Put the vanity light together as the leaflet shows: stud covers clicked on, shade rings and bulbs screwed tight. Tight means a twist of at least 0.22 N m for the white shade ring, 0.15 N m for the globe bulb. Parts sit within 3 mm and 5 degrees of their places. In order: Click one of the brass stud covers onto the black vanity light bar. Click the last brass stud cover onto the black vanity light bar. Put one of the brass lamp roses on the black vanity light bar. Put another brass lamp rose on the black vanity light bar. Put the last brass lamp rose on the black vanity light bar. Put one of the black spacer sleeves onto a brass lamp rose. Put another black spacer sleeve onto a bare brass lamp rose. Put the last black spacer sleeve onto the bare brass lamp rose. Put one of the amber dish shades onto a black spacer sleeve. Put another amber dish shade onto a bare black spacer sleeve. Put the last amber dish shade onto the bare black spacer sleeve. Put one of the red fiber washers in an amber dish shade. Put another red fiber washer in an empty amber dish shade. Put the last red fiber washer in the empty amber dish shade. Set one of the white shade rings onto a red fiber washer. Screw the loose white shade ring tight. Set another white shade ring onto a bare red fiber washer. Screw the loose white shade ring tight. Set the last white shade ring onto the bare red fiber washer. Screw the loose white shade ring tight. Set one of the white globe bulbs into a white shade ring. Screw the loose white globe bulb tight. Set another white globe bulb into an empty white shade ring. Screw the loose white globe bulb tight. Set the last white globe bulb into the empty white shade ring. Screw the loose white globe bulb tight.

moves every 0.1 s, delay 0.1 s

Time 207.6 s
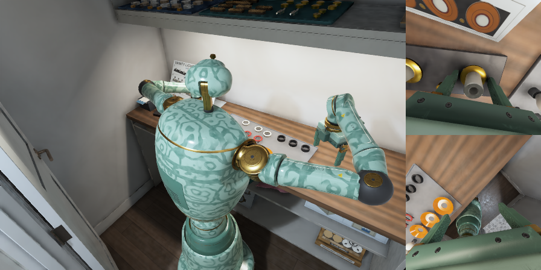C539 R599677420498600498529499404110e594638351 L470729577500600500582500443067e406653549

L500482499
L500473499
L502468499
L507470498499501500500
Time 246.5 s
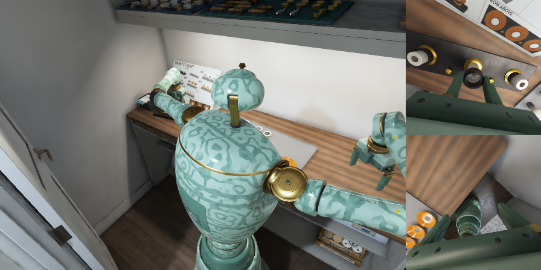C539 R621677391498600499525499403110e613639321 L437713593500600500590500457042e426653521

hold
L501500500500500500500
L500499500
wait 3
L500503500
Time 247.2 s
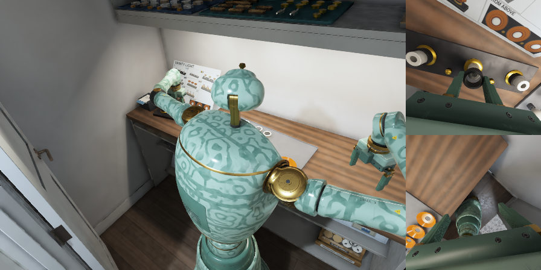C539 R621677391498600498525499403110e613638322 L438713593500600500590500457042e426653521

L500507500
L500510500
L500512500
L500517499
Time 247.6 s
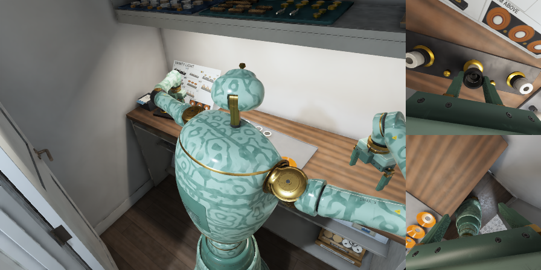C539 R621677391498600498525499403110e613638322 L438717593500600500590500457042e427653522

L500521499
L500518500
L500512500
L500506500
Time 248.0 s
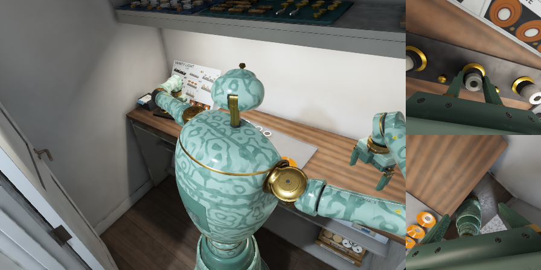C539 R621677391498600498525499403110e613638321 L438725593500600500590500457042e428654523

L500503500
hold
hold
hold
L499500500500500500512
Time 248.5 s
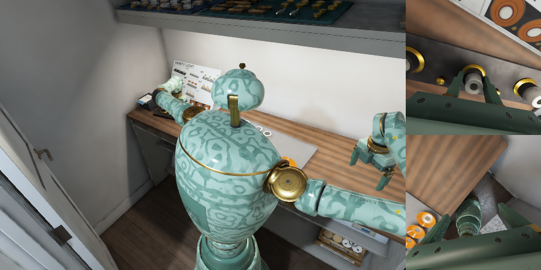C539 R621677391498600499525499403110e613638321 L438726593500600500590500457042e428654523

hold
L500499499
hold
L500496499
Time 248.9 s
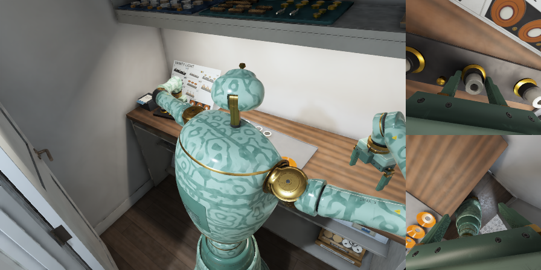C539 R621677391498600498525499403110e613638321 L438726593500600500590500457054e428654523

L500491500
L500483500
L500473500
L506470498500500500540
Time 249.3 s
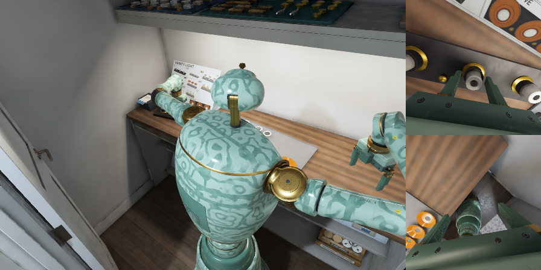C539 R621677391498600498525499403110e613638322 L438722593500600500590500457054e427653522

L516476495500501500540
L529483493499502500540
L541490491499502500516
L549495489499503500500
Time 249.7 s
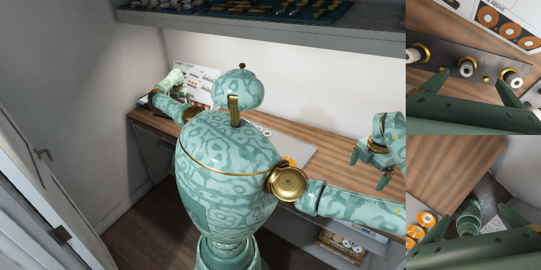C539 R621677391498600498525499403110e613638322 L443712590500600500590500456106e424653519

L552498487499503500500e496502494
L553499486499503499500e498502498
L554499486499503499500e501501501
L553500485499503499500
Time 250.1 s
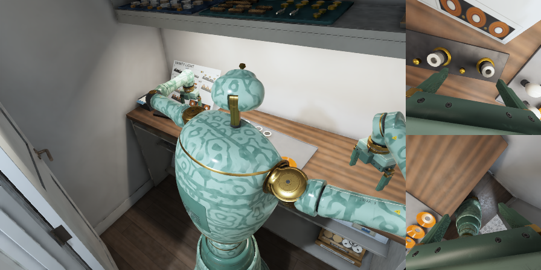C539 R621677391498600498525499403110e613639322 L462711578500600501588501453110e421653517

L553500484499503500500
L553500483499503500500
L553500482500504499500
L552500481500504499500
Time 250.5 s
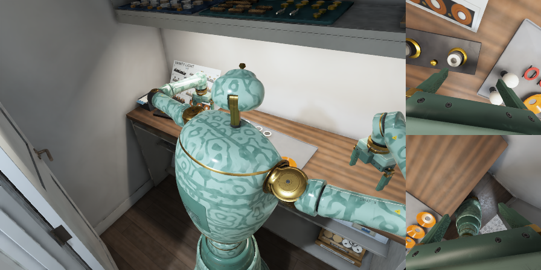C539 R621677391498600498525499403110e613639322 L481710565499600501586501449110e424652520

L551500479499503499500
L551500478499503499500
L550500476499504500500
L549500474499504500500
